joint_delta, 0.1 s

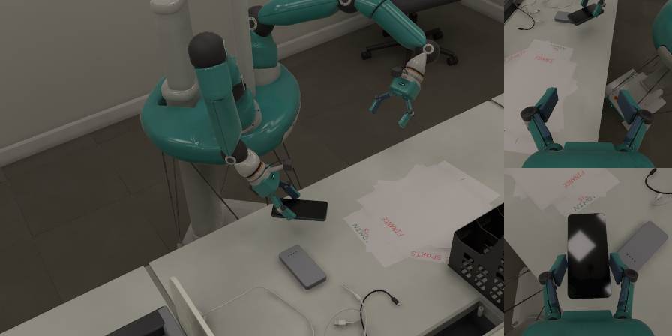R joints 70 18 144 110 34 -5, 297 -435 93, 64 3 -77, 5 -100 0, 71. L joints -15 67 59 31 76 61, 515 -111 174, -42 -65 -63, -82 57 -3, 96. Torso joints 541. Camera 581 -1623 1276, -24 72 -65, 97 25 -8

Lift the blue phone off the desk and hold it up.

R423492502464474524489 L481574369479567539500
